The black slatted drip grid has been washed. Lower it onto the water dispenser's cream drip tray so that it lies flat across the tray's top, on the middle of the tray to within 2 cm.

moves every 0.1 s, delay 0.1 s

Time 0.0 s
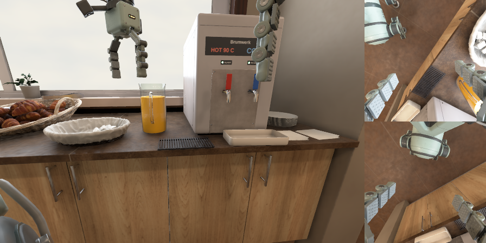C515 R536499283500600500423500564116e580460213 L463496354500600500423500564116e415468292

hold
L499500500
L496502502500500499500
L490504504500501498500
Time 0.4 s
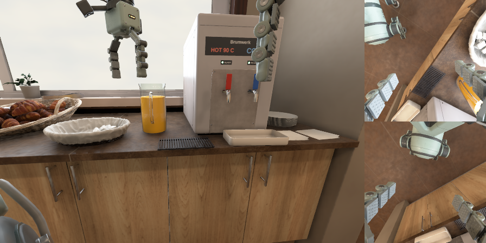C515 R536499283500600500423500564116e580460213 L463496354500600500423500564116e414469292

L484508507500501498500
L479512509501502497500
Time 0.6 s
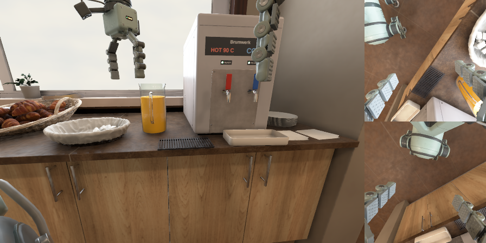C515 R536499283500600500423500564116e580460213 L460498355502600500424502564116e411471293

L475516511501503495500e475524507
L472520513500503495500e473530510
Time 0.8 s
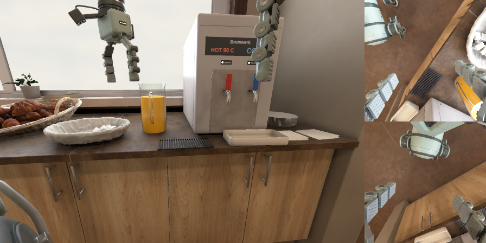C515 R536499283500600500423500564116e580460213 L455501357505600501425503566116e405476294

L473526515500504495500e474534512
L476531517501506494500e475538513
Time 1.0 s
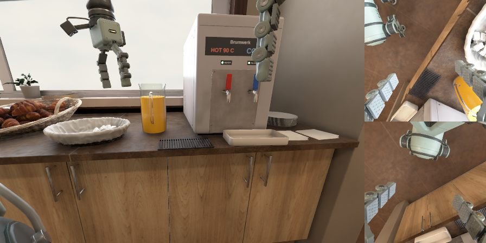C515 R536499283500600500423500564116e581460213 L449506360509600501427507568116e399484297

L479535518501508494500e477543515
L485539519501509495500e481546519
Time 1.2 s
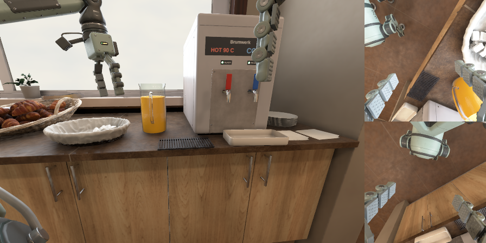C515 R536499283500600500423500564116e580460213 L444513364515599501431510572116e394494300

L493542519501510495500e486549522
L501543520502511495500e491550523
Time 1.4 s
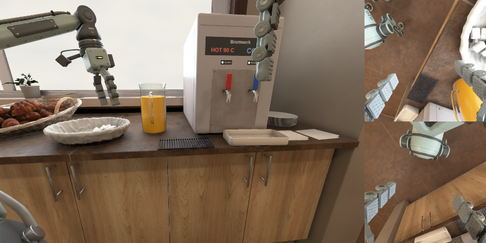C515 R536499283500600500423500564116e580460213 L441522369519598500437512577116e390505305

L509541520503512495500e498549525
L518538519503514496500e505547527
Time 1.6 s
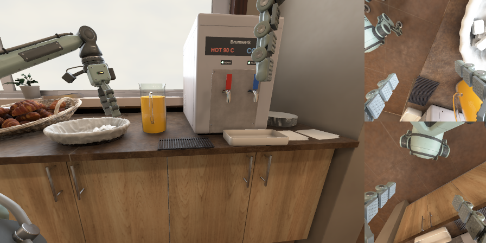C515 R536499283500600500423500564116e581460213 L442532373524597500445514582116e390517311

L526535518504514496500e510544527
L532530516505514496500e514540527
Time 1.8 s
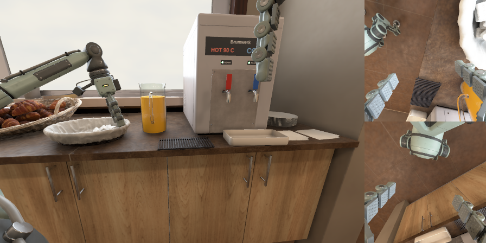C515 R536499283500600500423500564116e580460213 L447540377527596499455513588116e392527317

L535524514505514497500e519535526
L537519512505513498500e520530524
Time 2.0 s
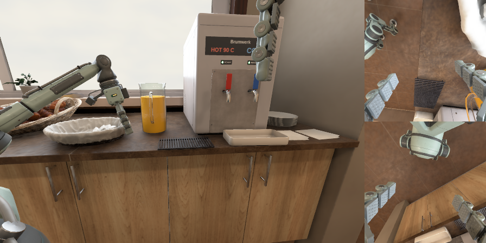C515 R536499283500600500423500564116e580460213 L452545380530596500463512592116e394531320

L536514510506512498500e521524521
L534509508506511498500e520518518
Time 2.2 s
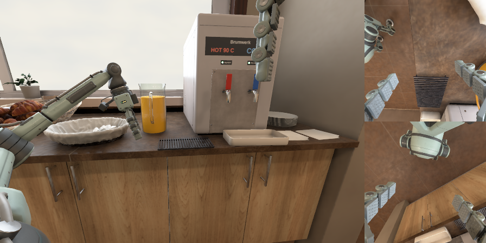C515 R536499283500600500423500564116e580460213 L460550383531595500473509596116e399538326

L530506506505509498500
L524503504504507499500
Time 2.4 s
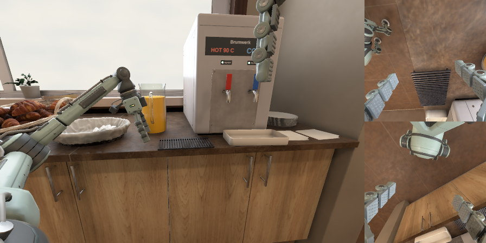C515 R536499283500600500423500564116e580460213 L470552385533594502483504599116e406544331

L517502503503505499500
L510501502502503499500
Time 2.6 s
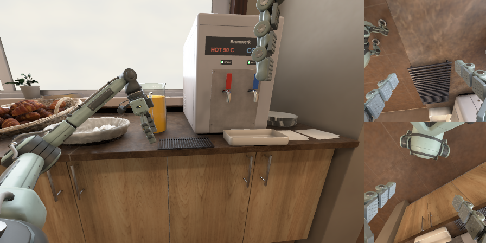C515 R536499283500600500423500564116e580460213 L474552386533594503487502599116e408545333

hold
hold
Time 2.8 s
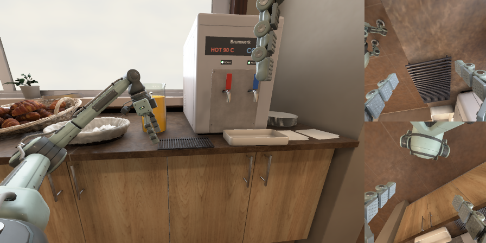C515 R536499283500600500423500564116e580460213 L476553386534594503490500600116e409546334

L500500500500500500500
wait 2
L503505502e498497499
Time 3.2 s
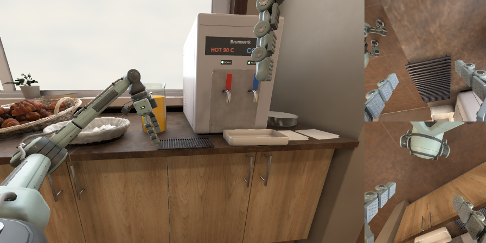C515 R536499283500600500423500564116e580460213 L476553386534594503490500600116e409546334

L506510505e498496499
L507513505500501500500e500500500
